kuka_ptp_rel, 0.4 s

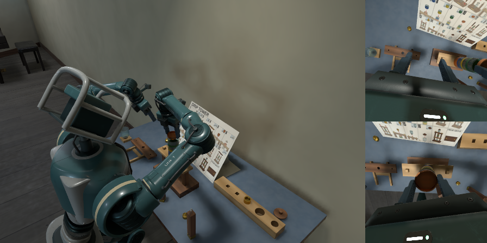R joints 115 3 -90 84 -75 90 -112, 425 79 290, 17 4 -98, 25 -97 1, 55. L joints 126 68 -97 125 -85 90 -124, 414 269 305, 43 0 -91, -1 -100 0, 69. Torso joints 282. Base. Camera -98 -717 924, 51 69 -51, 80 -60 -3

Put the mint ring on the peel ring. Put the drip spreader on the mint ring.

R: PTP_REL {A1 -0.95, A2 0.34, A3 -0.71, A4 1.20, A5 -0.89, A6 -1.03, A7 0.63}
R: GRIP(45.2)
